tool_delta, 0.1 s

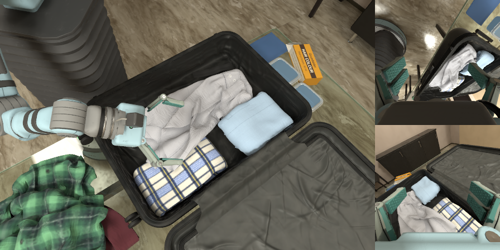R 2 513 224, 91 41 6, -5 26 -96, 120. L 84 632 842, 7 90 -43, 87 -27 -42, 120. Camera 858, 3 90 43, 100 -3 0

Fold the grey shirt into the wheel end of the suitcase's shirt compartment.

R475463571503496499500 L500500500500500500500
